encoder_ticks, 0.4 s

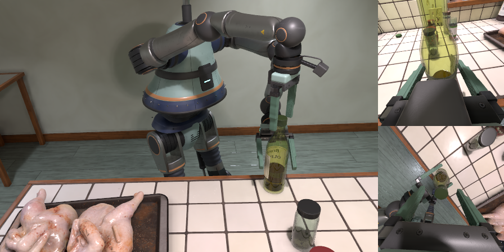R joints 119 -18 139 38 -136 -91 167, 591 -180 1153, 1 1 -100, 7 -100 -1, 80. L joints 87 -3 -114 65 8 -15 96, 603 -195 1013, 60 -71 -38, -76 -65 0, 80. Torso joints 407. Camera 938 -822 1539, -65 58 -49, 69 73 -6
3407,1843,3626,2486,502,1017,3952,80,3033,2018,751,2782,2134,1872,3144,80,407

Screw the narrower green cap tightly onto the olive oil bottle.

3454,1854,3640,2492,478,980,3945,80,3059,2097,764,2925,2128,1811,3138,80,407
